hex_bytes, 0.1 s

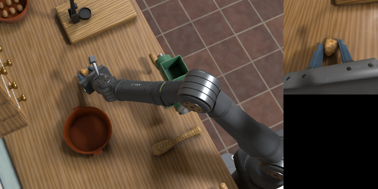R -228 1597 692, -49 67 56, 75 0 66, 41. Camera 1618, -1 94 35, 100 1 0

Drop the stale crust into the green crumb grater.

800800800800800800B88
